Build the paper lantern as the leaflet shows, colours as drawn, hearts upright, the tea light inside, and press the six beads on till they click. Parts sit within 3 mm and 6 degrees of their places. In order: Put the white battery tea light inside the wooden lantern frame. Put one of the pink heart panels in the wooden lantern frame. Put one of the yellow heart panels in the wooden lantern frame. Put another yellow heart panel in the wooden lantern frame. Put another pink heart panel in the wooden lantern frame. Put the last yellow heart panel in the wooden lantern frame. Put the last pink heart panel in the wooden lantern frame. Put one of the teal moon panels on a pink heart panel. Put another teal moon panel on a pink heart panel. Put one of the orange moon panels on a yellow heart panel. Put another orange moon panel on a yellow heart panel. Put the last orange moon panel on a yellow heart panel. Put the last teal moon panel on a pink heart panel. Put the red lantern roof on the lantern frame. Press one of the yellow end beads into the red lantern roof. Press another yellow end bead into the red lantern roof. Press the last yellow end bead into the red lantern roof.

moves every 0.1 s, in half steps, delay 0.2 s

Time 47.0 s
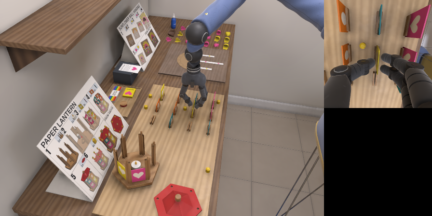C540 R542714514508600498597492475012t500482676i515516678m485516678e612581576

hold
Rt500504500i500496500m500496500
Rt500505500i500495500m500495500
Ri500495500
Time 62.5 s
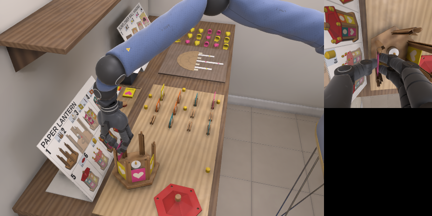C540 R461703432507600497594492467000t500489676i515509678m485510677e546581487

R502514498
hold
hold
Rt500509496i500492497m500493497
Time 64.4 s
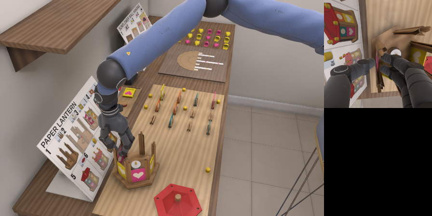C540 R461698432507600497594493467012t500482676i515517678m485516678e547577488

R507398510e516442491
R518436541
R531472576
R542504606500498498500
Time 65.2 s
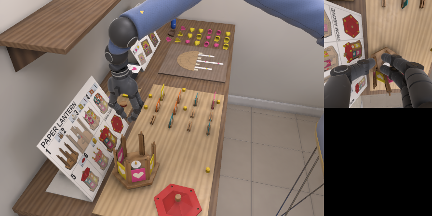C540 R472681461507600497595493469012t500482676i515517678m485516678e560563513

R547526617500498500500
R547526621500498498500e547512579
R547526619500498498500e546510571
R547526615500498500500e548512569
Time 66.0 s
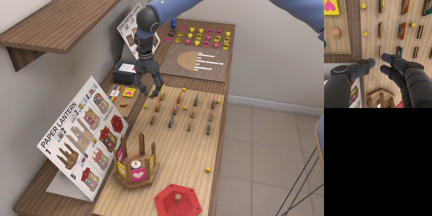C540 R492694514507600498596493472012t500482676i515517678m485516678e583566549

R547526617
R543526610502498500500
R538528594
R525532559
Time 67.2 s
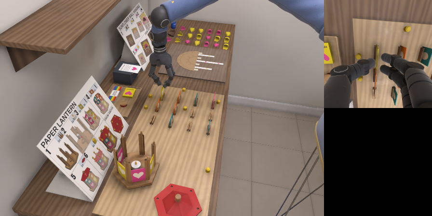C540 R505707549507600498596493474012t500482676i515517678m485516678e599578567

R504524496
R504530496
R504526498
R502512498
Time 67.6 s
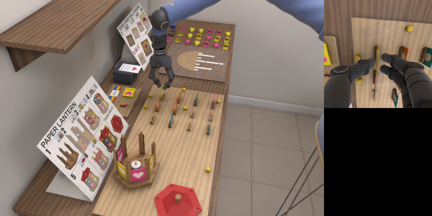C540 R505712549507600498596492474012t500482676i515517678m485516678e598581567

hold
R502496496
hold
hold
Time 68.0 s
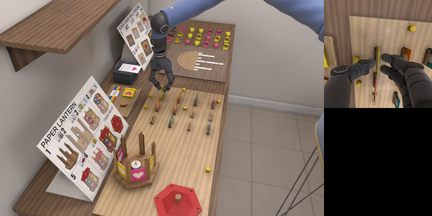C540 R505714549507600498596492474012t500482676i515517678m485516678e598582567

hold
Rt500504501i500494500m500496501
hold
Rt500505500m500496500
Rt500506500i500494500m500494500
R502484498t500502499i500499499m500498499
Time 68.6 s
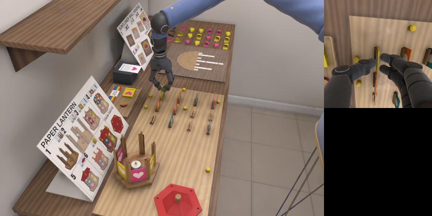C540 R505714549507600498596492474005t500486677i515512678m485513679e598582567

R502464498t500505497i500496498m500495498
R497438482500504500500t500510495i500492496m500492496
R489418455500512500500t500514494i500490496m500490496
R479418423502520502500t500513494i500490496m500491496e483468477
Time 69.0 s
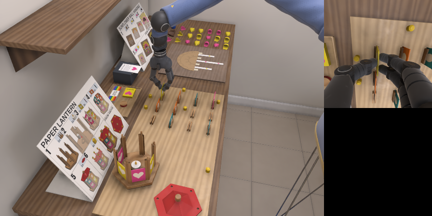C540 R505709549507600498596493473000t500488676i515510678m485510678e599579567

R472432399502528502500e470476470
R467448384500534502500e460488464
R465456382500536502500e456496463
R465458382498536502500e456496461
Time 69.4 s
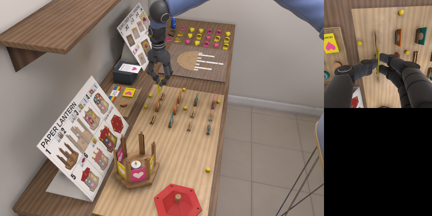C540 R500693531505600497590495457000t500489676i515510678m485510677e594572562

R467458378498536502500e455496459
R469460380498534504500e453496455
R467458380498534504500e455472443
R467458380498536502500e452468435
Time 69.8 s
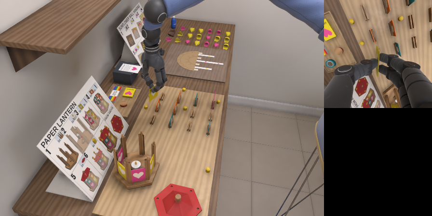C540 R492685505502600496575496434000t500489676i515510678m485510677e585570552

R467458380498534502500e452484439
R467458380496534502500e452496441
R467458382496536502500e454496439
R467460382496536504500e458476426
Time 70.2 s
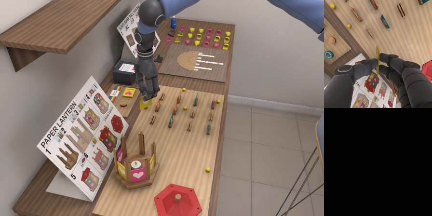C540 R485677479499600495556497417000t500489676i515510678m485510677e575564538

R467460380496534504500e459472420
R472472391496530502500e460492430
R477494411496526502500
R485516443498518502500
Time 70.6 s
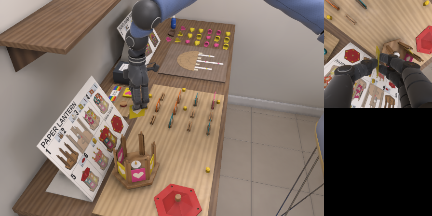C540 R477668453495600493532495405000t500489676i515510678m485510677e566559522

R494532474
R502530492
R504514498
hold
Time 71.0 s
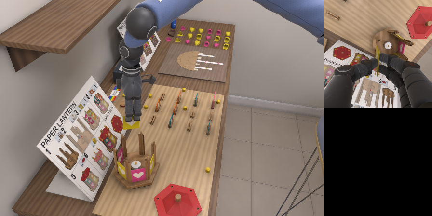C540 R474673443494600493522494403000t500489676i515510678m485510677e562564518

hold
hold
R500510500496502500500
R500522500492502498500
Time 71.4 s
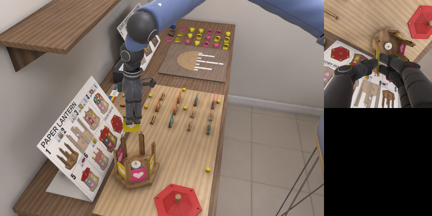C540 R475674443494600493522494403000t500489676i515510678m485510677e562564518

R500524500
R502516498
R506510496
R506504496
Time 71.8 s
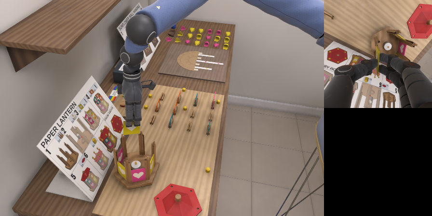C540 R474679444495599489521490403000t500489676i515510678m485510677e562568521

R502506498500500498500
R498512498502500496500
R494526496502500494500
R494540494502500492500e476524469
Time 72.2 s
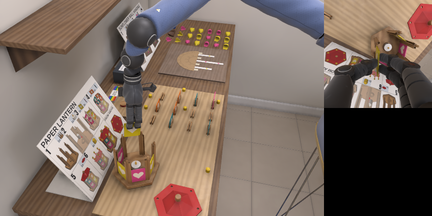C540 R475681444496599489521490403000t500489676i515510678m485510677e561570520

R496556496502500492500
R498568496
R500574498
R502570498
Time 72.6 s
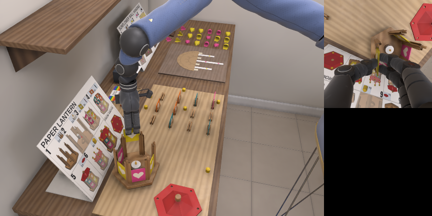C540 R473691443501600490521490403000t500489676i515509678m485510677e557576515

R502556496
R502542496e490528493
R502524496
R502512498
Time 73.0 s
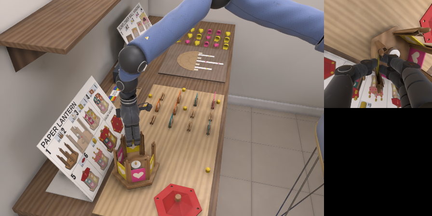C540 R473706443501600490521490403000t500489676i515509678m485510677e554584515

R502506498
hold
hold
hold
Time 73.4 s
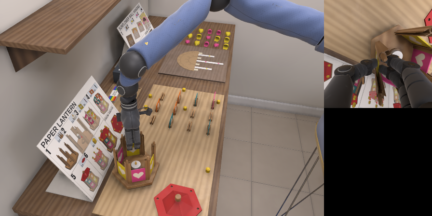C540 R473709443501600490521490403000t500489676i515509678m485510677e554586515

Rt500506498i500495498m500495498
Rt500501500i500499500m500499500
Rt500499500i500502500m500502500
Rt500497500i500503500m500503500
Rt500497500i500504500m500504500
Rt500497500i500504500
hold
Rt500498500i500503500m500502500
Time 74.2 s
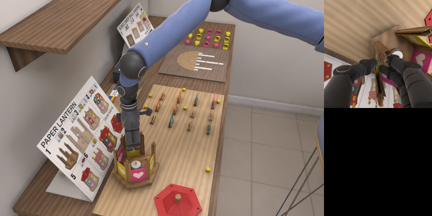C540 R473709443501600490521490403005t500486676i515513678m485513678e554586515

Rt500498500
hold
R502484498m500501500
R502464498t500499500
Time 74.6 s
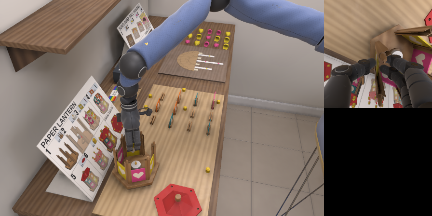C540 R473709443501600490521490403010t500483676i515516678m485515678e554586515

R502434498
R502402498
R502386498e514436491
R504388500e513434487
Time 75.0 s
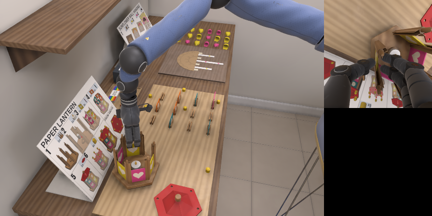C540 R473699443501600490521490403012t500482676i515516678m485516678e556578516

R519410511502496498500
R540446534502488498500
R563480556502478500500
R582504573500472500500
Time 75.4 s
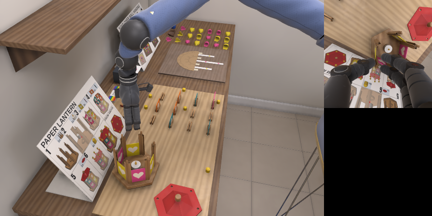C540 R476678445501600491523491403012t500482676i515516678m485516678e562566519

R595518581500470500500e559496587
R597526580502470498500e561496581
R595524579502470498500e561500577
R593524579502470498500e565506578
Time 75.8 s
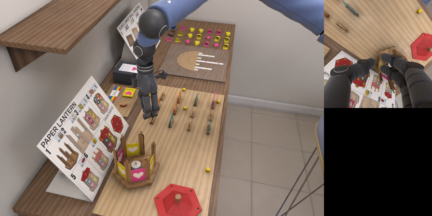C540 R494680462502600492542492410012t500482676i515516678m485516678e575563538

R595524581502470498500e569506576
R595526583502470498500e570510572
R593522581500470498500e574508568
R595524581500470498500e580508567
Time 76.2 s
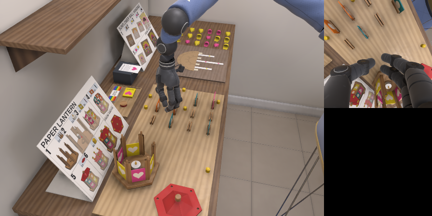C540 R514686480503600494562493422012t500482676i515516678m485516678e591564555

R595524581502470498500
R593524579502470498500
R593524581500470498500
R595524581500470498500e592520557
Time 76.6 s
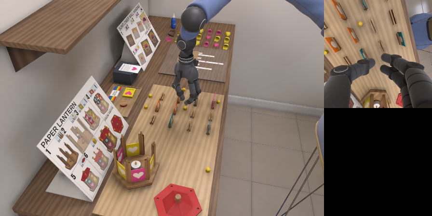C540 R534692499505600495578493437012t500482676i515516678m485516678e609566570

R595524581502470498500e591520551
R593524579502468498500e595524548
R589524577500470498500e597530544
R582526569500474496500
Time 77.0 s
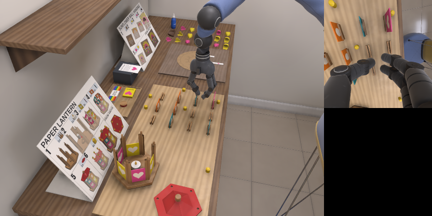C540 R554698517507600496590492457012t500482676i515516678m485516678e631571583

R561528550502482498500
R531532524502490498500
R510526507
R502512500
